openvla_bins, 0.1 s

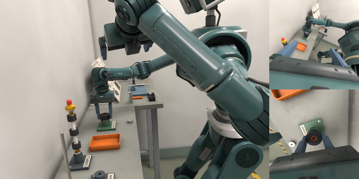R -144 129 1024, 8 97 24, -100 7 4, 49. L -25 -107 587, -13 24 96, 96 -22 18, 110. Base. Camera 441, -8 -96 -26

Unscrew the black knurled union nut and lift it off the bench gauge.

128 128 128 127 120 126 90 128 128 128 128 128 128 255 128 128 128
